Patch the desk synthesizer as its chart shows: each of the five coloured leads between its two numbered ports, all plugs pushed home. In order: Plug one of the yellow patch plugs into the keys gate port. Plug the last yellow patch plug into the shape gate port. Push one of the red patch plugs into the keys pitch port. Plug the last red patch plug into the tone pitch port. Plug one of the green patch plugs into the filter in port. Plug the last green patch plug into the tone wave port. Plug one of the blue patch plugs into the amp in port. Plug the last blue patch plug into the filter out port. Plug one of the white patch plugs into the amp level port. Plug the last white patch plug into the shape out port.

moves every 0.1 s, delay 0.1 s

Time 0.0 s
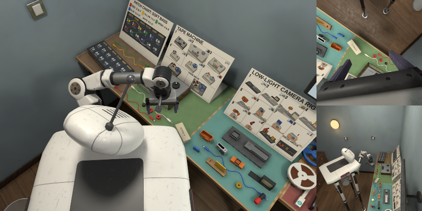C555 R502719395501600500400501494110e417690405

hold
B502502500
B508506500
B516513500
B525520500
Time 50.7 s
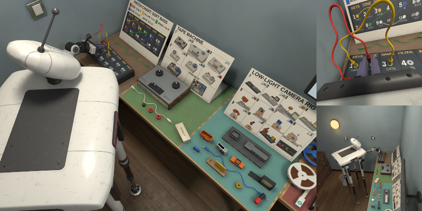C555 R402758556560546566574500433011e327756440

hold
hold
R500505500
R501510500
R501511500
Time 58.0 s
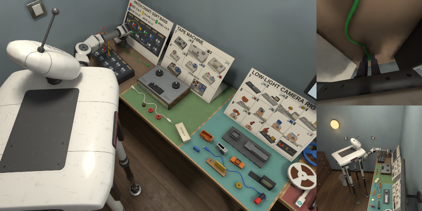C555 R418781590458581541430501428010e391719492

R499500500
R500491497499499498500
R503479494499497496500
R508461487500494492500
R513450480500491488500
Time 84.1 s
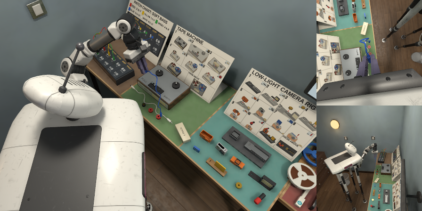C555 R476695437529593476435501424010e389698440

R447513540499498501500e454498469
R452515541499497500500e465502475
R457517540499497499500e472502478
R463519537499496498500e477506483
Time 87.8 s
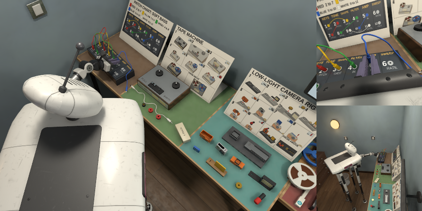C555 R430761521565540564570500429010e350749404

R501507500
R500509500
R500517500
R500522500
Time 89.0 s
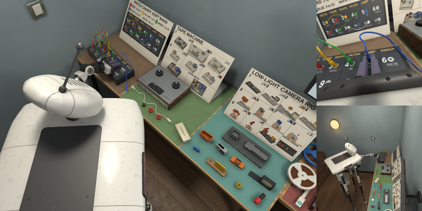C555 R430765521565540564570500429024e351752403

hold
R500500500500500500500
R499499499
R494496494
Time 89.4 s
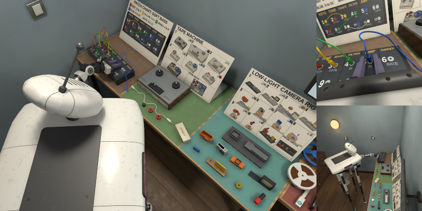C555 R430765521565540564570500429024e351752403

R487491488500500500504
R480486480499500500500
R478482474496498501500
R483481470489494504500
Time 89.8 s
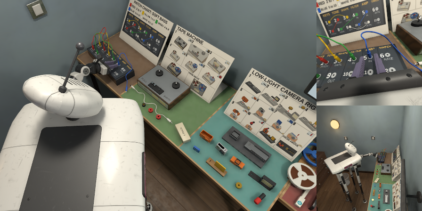C555 R423760513564542564571499430028e347749395

R492480469481489506500
R501483471477487508500
R505485474476486509500
R508489477476485509500
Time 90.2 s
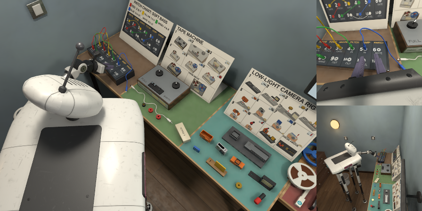C555 R423753502548565558582488445028e344721392

R510491477476485508500
R512496478476486508500
R515500479475486508500e523463526
R518504480475486508500e523481534
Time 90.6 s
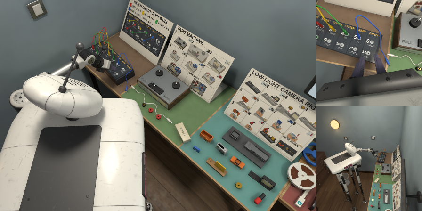C555 R428750492530587540593483468028e352700400

R520507480476486508500e522498540
R521509480476486509500e522506543
R521510480476485509500e526502541
R520514481476485509500e529497537
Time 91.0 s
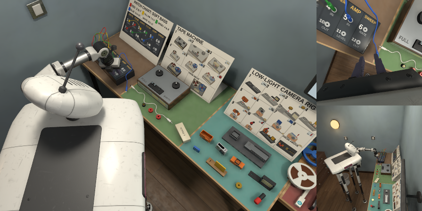C555 R437754484514598512599487493028e361700416

R519518483477486508500e528505536
R516523489480489507500e523518534
R512527494484491505500e518522528
R507524498489494504500
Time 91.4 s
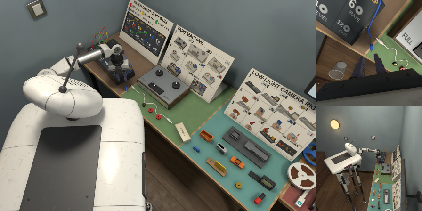C555 R443762479505599485599497513028e371705430

R504517499494496502500
R501509500497498501500
hold
hold
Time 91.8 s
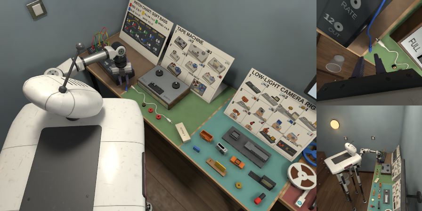C555 R444767479504598479599500517028e373707433

R500500500
R500502500500501500500
R502509501499506500500
R504516502499511500500
R504521503499515500500
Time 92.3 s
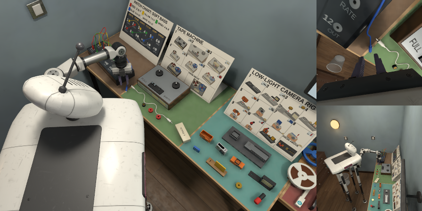C555 R445769479502598478599500511028e374709434

R503521502498515500500
R502519501499510500500
R502517500
R500513500500501500500
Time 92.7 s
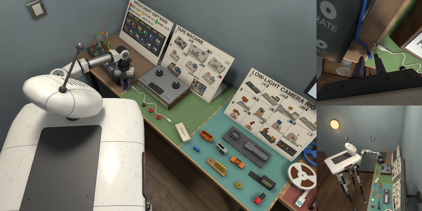C555 R446778480499597477600500495028e376714437

R500509500500501500472
R500505500
R500502500500500500500
hold
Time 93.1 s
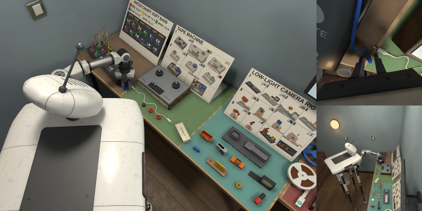C555 R446781480498597477600500494015e377715438

R500500500
hold
R500498500
R499489500503501499500
R497476500506503497500
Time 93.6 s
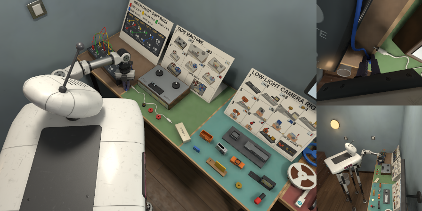C555 R446780480498597477600500494011e376714437

R494459501511506495500
R489449504515508492500
R482454509520511490500
R476465513522513489500
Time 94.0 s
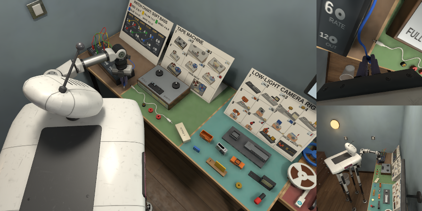C555 R443764481505600494599494484011e367707426

R473475516524513489500
R473479518524513488500
R472481519525513488500
R471483520525514488500e471541460
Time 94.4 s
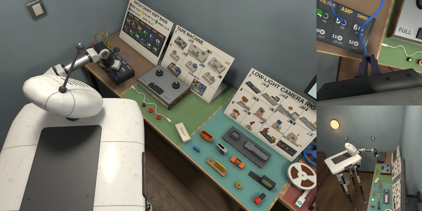C555 R432753488522594525592488463011e352714409

R470486523525514488500e478550466
R470489528524513488500
R468495535524513488500
R468501541524513488500
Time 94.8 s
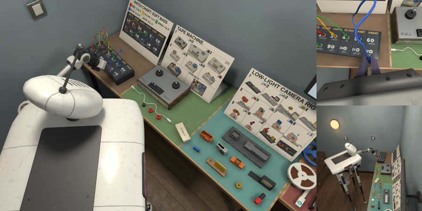C555 R419748498543576549581491442011e345735397

R472509548522511490500
R480515551518509492500
R494519544511506495500
R505519533505502498500
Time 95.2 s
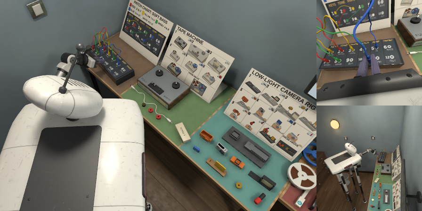C555 R408752516560554559571498429011e350754402

R510515521
R509510513
R504506506
hold
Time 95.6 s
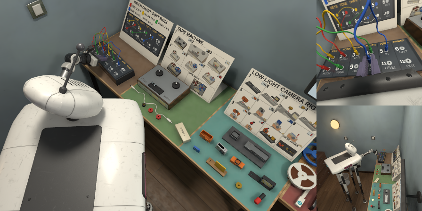C555 R411758525561552560570500429011e353756406

hold
hold
hold
hold
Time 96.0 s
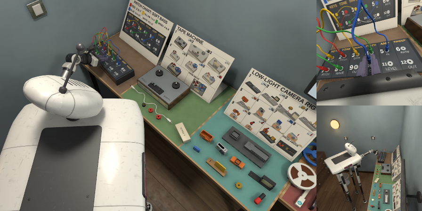C555 R411758525561552560570500429011e353756406

hold
hold
hold
hold
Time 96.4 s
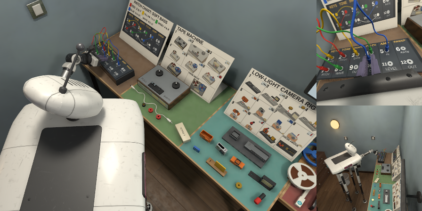C555 R411758525561552560570500429011e353755406

R501501500
R501505500501500499500
R502510500502500498500
R501511499
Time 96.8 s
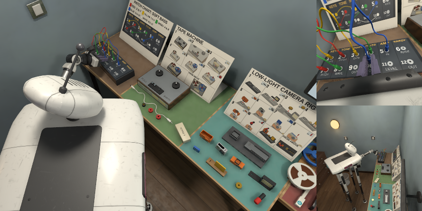C555 R411760525562550561570500429011e353758406

R500508499
R500507500
R500509501
R500517501
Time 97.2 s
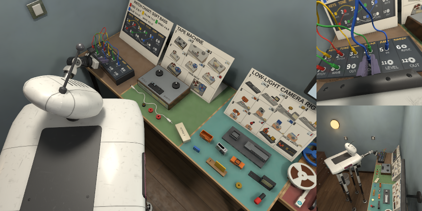C555 R411762524562549561570500429011e354760405

R500525501
R501526501
R502526502
hold
